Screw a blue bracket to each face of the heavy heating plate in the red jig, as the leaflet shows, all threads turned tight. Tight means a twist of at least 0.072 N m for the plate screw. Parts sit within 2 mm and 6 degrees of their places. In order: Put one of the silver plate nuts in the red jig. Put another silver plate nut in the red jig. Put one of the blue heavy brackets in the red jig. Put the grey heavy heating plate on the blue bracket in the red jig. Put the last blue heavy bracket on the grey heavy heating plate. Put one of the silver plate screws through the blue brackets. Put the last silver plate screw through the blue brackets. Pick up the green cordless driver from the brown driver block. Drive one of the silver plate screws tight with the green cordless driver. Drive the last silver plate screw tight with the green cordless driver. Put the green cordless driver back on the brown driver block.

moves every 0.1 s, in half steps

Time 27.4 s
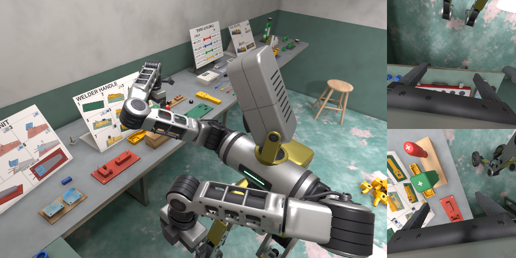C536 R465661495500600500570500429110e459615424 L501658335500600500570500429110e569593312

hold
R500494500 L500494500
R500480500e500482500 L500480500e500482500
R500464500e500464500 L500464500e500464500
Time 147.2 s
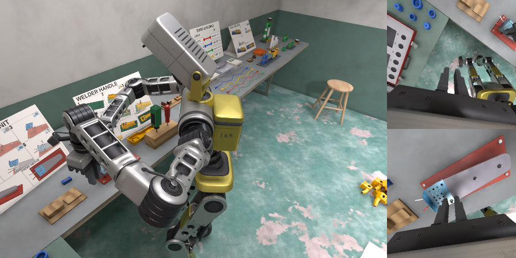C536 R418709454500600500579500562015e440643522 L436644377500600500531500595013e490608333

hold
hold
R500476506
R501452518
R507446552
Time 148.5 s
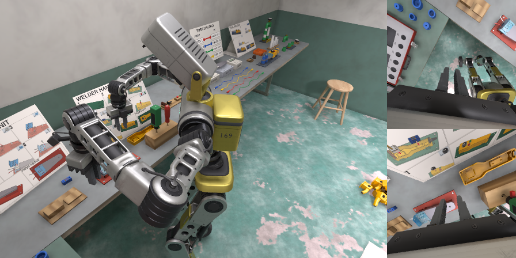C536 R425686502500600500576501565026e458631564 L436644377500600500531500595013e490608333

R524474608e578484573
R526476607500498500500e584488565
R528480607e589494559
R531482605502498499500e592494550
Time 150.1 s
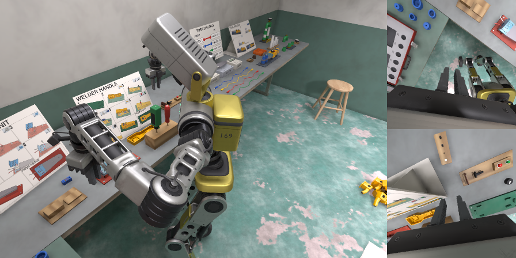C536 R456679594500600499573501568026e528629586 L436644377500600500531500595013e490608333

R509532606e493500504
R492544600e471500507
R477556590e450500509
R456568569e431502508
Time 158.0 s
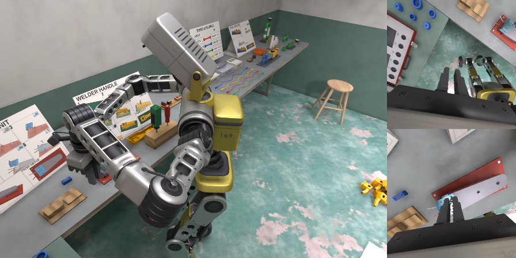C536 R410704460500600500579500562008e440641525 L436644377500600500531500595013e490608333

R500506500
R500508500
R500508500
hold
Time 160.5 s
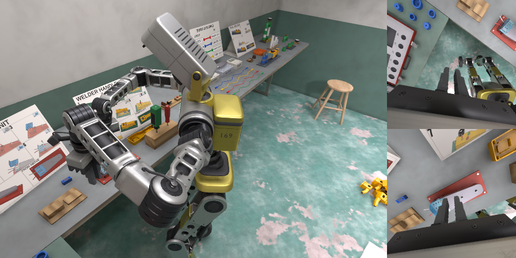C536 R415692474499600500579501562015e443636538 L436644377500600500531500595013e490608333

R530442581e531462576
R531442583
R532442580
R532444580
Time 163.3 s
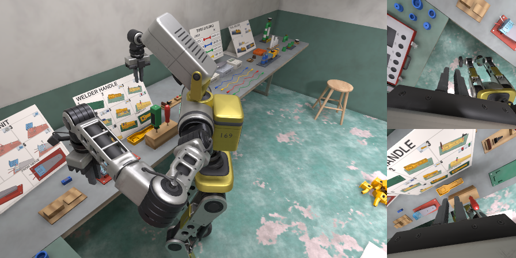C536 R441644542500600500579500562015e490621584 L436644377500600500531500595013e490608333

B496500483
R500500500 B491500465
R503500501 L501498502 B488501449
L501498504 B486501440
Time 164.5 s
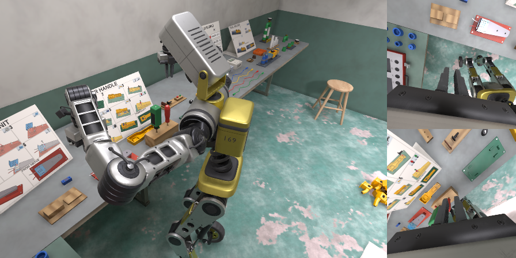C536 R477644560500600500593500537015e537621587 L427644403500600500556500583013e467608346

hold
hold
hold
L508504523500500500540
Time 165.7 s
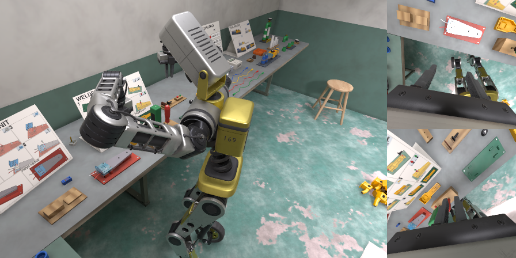C536 R478644560500600500593500537015e537621587 L441650444500600499558501581070e453589371

L535514606503502501500
L534514604
L534512604e486476607
L532512605502502499500e492480610
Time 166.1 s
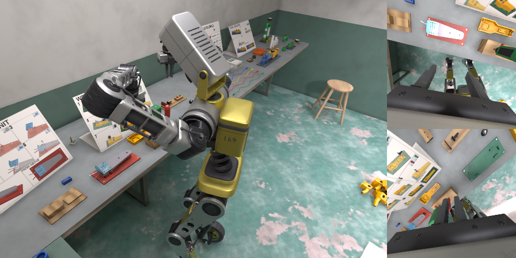C536 R477644560500600500593500537015e537621587 L448653466500600500559500581070e447583393

L532514605
L534514604
L534512604501502502500
L532512605
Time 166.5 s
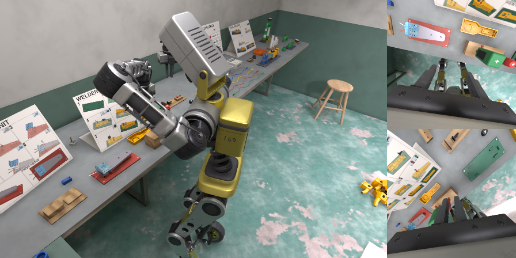C536 R477644560500600500593500537015e537621587 L455655486500600499560500580070e447582417

L533514607
L534514604502502499500
L532512598
L524510577
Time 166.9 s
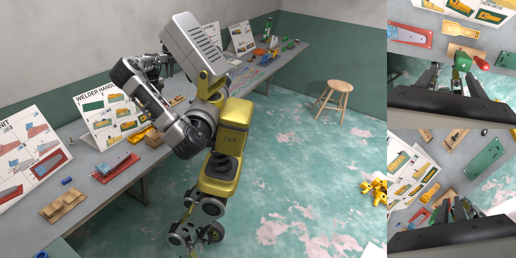C536 R478644560500600500593500537015e537621587 L463659510501600499561500579070e452587439

L516506554
L506502527
L501500509
hold
hold
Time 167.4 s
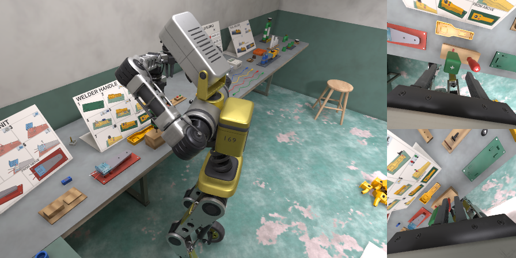C536 R478644560500600500593500537015e537621587 L464659515500600500561500579070e454590445

hold
hold
L497500499
hold
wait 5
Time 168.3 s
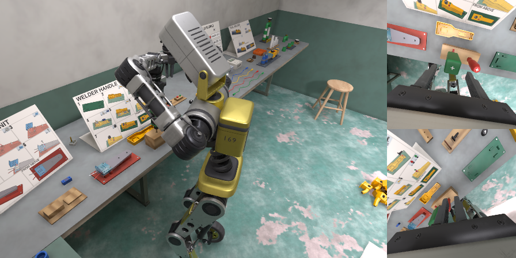C536 R478644560500600500593500537015e537621587 L464659515500600500561500579070e454590445

L501520502500502500486
L502540503501504502500
L501550502
L501550502500500500500
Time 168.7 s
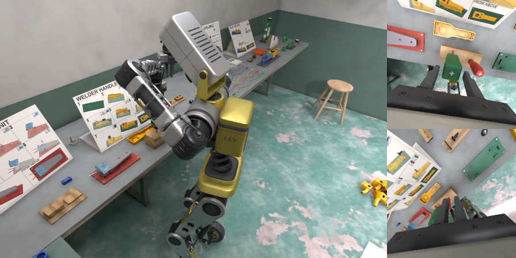C536 R478644560500600500593500537015e537621587 L464667516500600500562500578056e453592447

L500552500e499516513
L500552500
L500546500
L500538500
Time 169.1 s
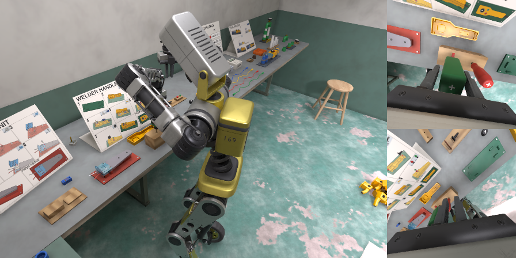C536 R478644560500600500593500537015e537621587 L464678516500600500562500578056e453596449

L500526500
L500516500
L500508500
hold
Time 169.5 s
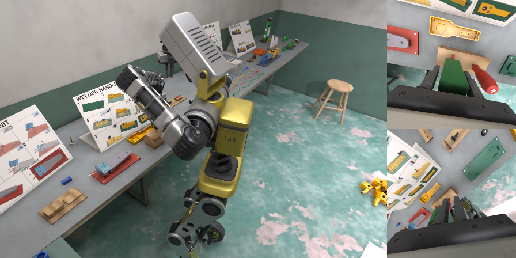C536 R478644560500600500593500537015e537621587 L464681516500600500562500578056e452598450

hold
L500500500500500500460
L500500500500500500460
L500500500500500500460
L500500500500500500490
L500500500500500500490
L500500500500500500490
hold
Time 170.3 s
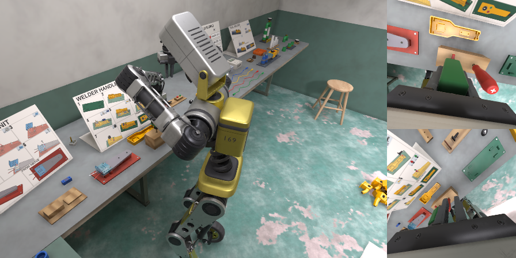C536 R478644560500600500593500537015e537621587 L464681516500600500562500578042e452598450

hold
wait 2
L500476500
L500448500
L500418500
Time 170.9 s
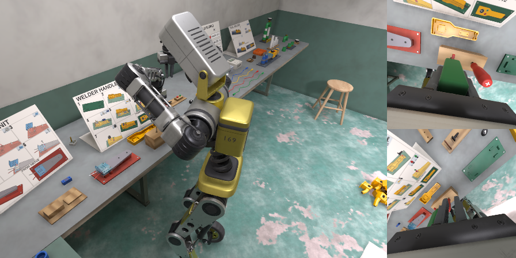C536 R477644560500600500593500537015e537621587 L464674516500600500562500578042e453596449

L495406496
L470428472
L445462445
L430488429500498500500
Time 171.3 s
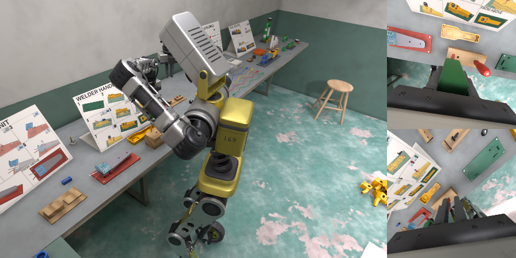C536 R477644560500600500593500537015e537621587 L456661508500600500562500578042e451589440

L426498426
L426502426
L428504425
L428502425e479500428
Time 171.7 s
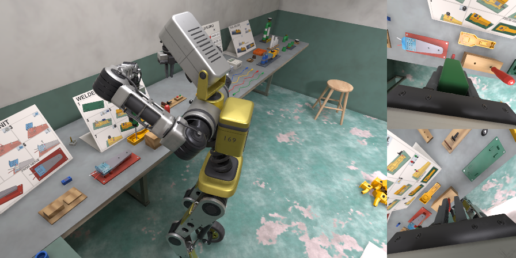C536 R477644560500600500593500537015e537621587 L440662491500600500561500579042e443589423

L428500425
L426498426501498502500
L426498426
L428498425
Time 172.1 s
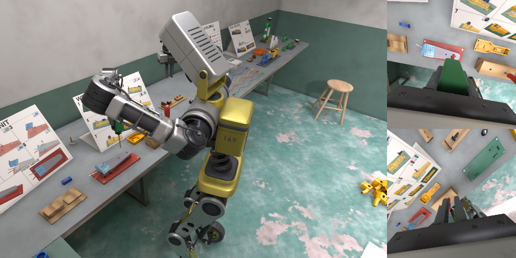C536 R477644560500600500593500537015e537621587 L424662475499600501561500579042e440591408

L429498427
L432504432
L440510441
L464522463e499510479
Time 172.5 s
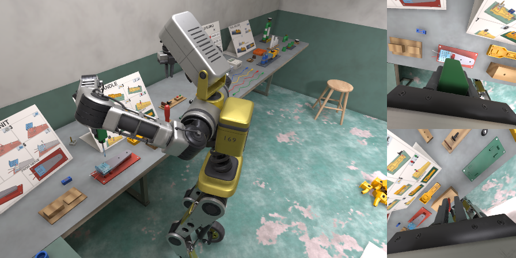C536 R477644560500600500593500537015e537621587 L411664461500600501561499579042e439595396

L486528485
L499518498
hold
L501498502500498500500
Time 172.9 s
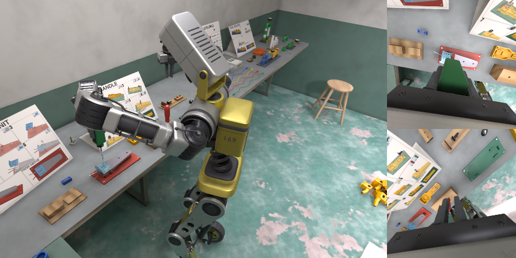C536 R477644560500600500593500537015e537621587 L410668460499600501561500579042e438596396

hold
hold
L500498500
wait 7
L503498501
hold
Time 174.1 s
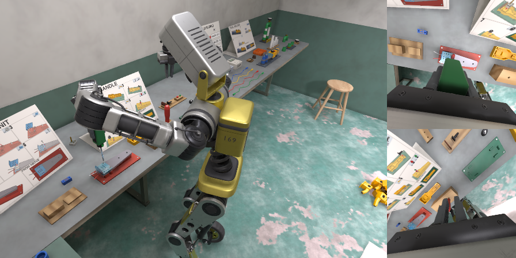C536 R477644560500600500593500537015e537621587 L410668461499600501560500580042e438596396

hold
hold
L499502498
L497506499501500502500
L497506499
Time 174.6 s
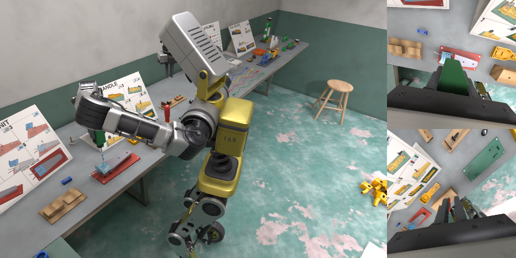C536 R477644560500600500593500537015e537621587 L410669461499600501560500580042e438597396

hold
L500502500
L500506500
L502508499
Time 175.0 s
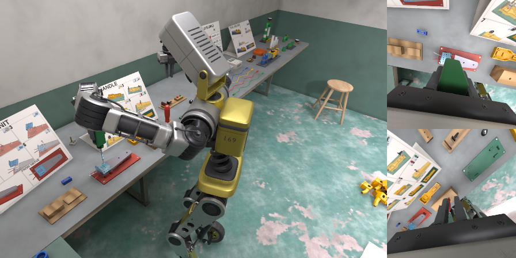C536 R477644560500600500593500537015e537621587 L410670461499600501560500580042e438597396

L502506499
L500504500
hold
hold
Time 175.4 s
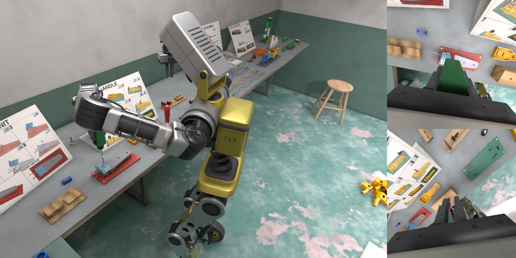C536 R478644560500600500593500537015e537621587 L410671460499600501560500580042e438597396

L500508500
L500512500
L498514501
hold
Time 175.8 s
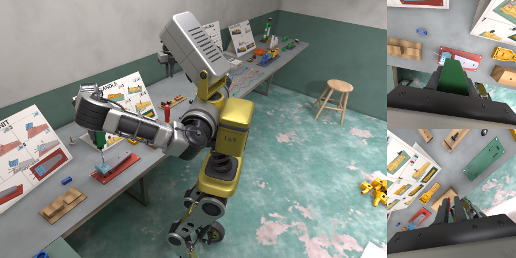C536 R478644560500600500593500537015e537621587 L410671461499600501560500580042e438598396

hold
hold
hold
L500512500
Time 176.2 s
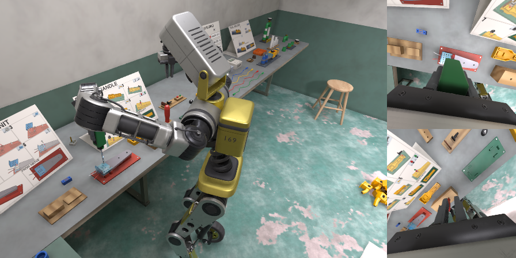C536 R478644560500600500593500537015e537621587 L410671461499600501560500580042e438598396

hold
hold
L499512498
hold
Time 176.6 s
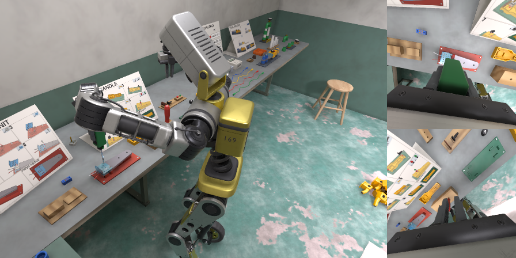C536 R478644560500600500593500537015e537621587 L410671461499600501560500580042e438598396

hold
L500512500
hold
L500514500
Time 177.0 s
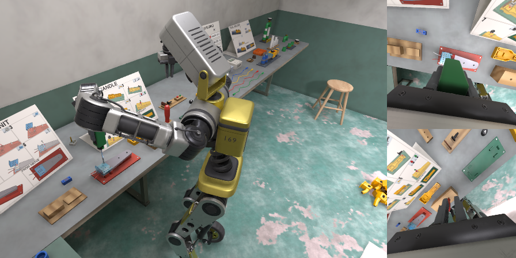C536 R478644560500600500593500537015e537621587 L410671461499600501560500580042e438598396

hold
hold
hold
hold
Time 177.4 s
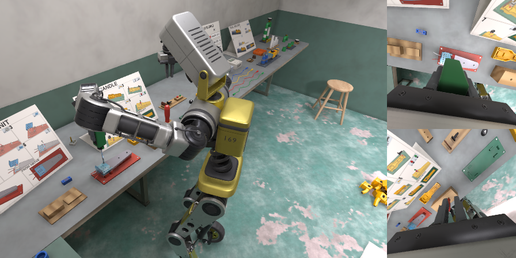C536 R478644560500600500593500537015e537621587 L410671461499600501560500580042e437598396

hold
hold
L499514498
hold
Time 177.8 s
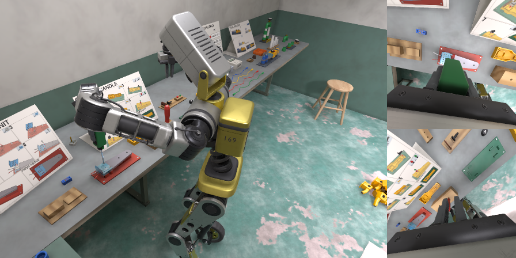C536 R478644560500600500593500537015e537621587 L410672461499600501560500580042e437598396

hold
hold
L500510500
L500508500
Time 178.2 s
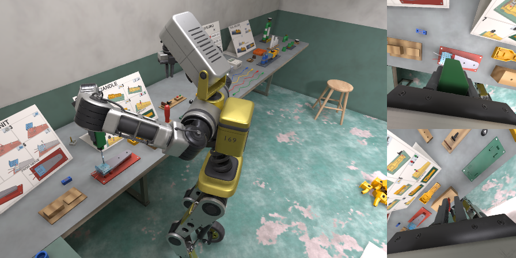C536 R478644560500600500593500537015e537621587 L410672460499600501560500580042e437598396

hold
hold
hold
hold
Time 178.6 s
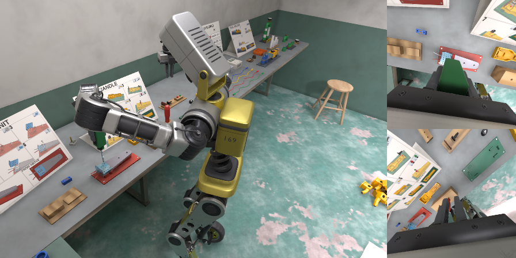C536 R478644560500600500593500537015e537621587 L410672460499600501560500580042e437598396

hold
hold
hold
hold
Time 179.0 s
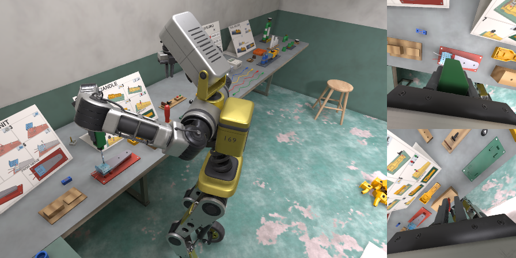C536 R478644560500600500593500537015e537621587 L410672460499600501560500580042e437598396

hold
hold
hold
hold
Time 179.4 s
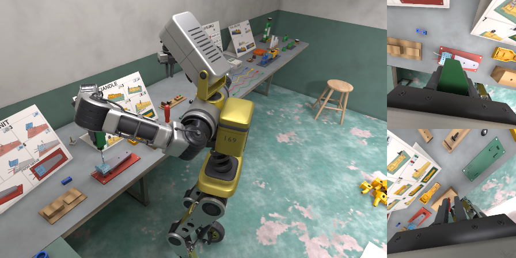C536 R478644560500600500593500537015e537621587 L410672460499600501560500580042e437598396

hold
hold
hold
hold
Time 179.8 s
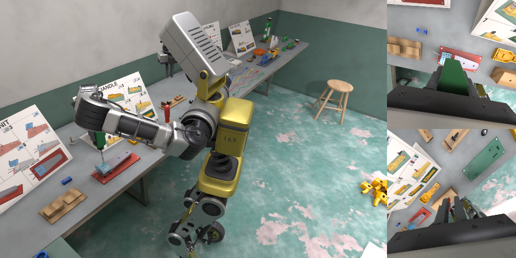C536 R478644560500600500593500537015e537621587 L410672460499600501558500581042e437598396

hold
hold
hold
L501502502
